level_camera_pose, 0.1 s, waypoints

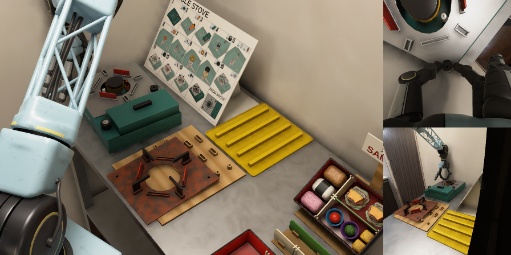R -371 875 1187, 0 100 -1, -49 -1 -87, 25, tips 0 -24 176, 30 105 172, 0 24 178, -30 112 167. Camera 969, 0 68 74, 100 -1 0
R407719547500600499451499413025t500500500i500500500m500500500r500500500

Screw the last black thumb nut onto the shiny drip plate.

R407719547500600499470499405023t500501500i500511491m500498499r500506495
